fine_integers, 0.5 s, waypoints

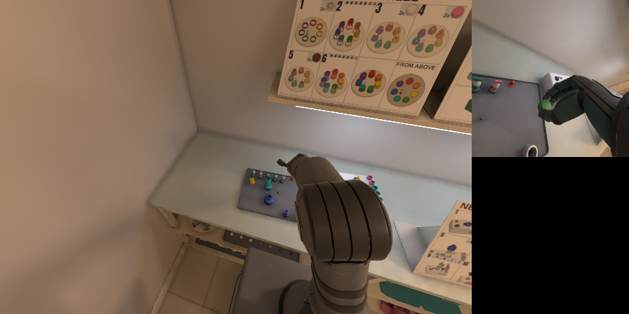R 464 35 140, -1 0 -100, 77 -64 0, 16, tips 13 25 104, 21 53 105, 5 53 105. Base. Head 17 49. Camera 14 182 734, 63 19 -75, 29 -96 0
46405,3471,13980,-28449,-13277,87,1570,1278,2461,10408,2088,5271,10513,543,5310,10504,0,0,0,2988,8490

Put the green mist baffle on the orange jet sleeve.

52225,-9748,16344,-28522,-13324,-87,123,1578,3961,10008,1915,4430,10240,509,4545,10214,-4,16,-1,2988,8490
